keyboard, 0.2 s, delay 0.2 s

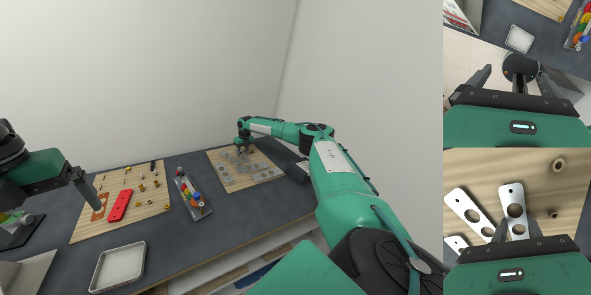R 130 539 748, -1 100 0, 93 1 36, 43. L -294 246 147, 0 100 0, 85 0 53, 110. Base. Head -32 33. Camera 563, 0 55 84, 100 0 0

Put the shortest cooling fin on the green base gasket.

R> r13 s1 x10
